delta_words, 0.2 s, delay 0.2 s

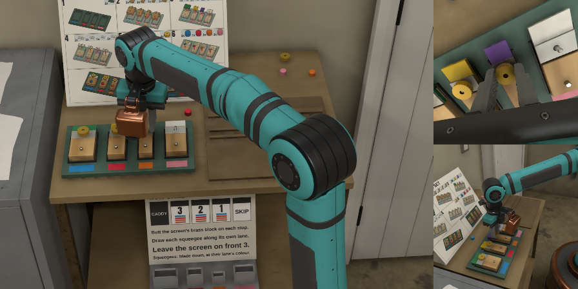R -178 1157 1289, 0 100 0, 99 0 -15, 24. Camera 1211, 0 69 73, 100 1 0

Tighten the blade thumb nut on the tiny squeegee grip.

R down 1 cw 37 close 24
